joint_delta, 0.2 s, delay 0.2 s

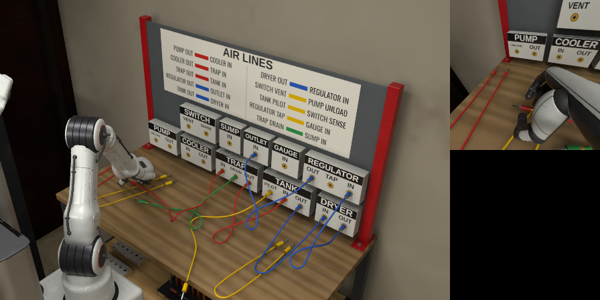R joints -32 20 122 -10 -12 61, 573 387 39, 1 54 -84, 100 -2 0, 22, tips 24 36 155, 24 97 156, 9 62 105, -14 57 94, -30 55 85. Torso joints 439. Base. Camera -509 -989 1251, 66 53 -53, 62 -78 0

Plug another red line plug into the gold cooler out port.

R525537478353467623492t501505500i501494500m500500500r500500499l500500500 B500500500
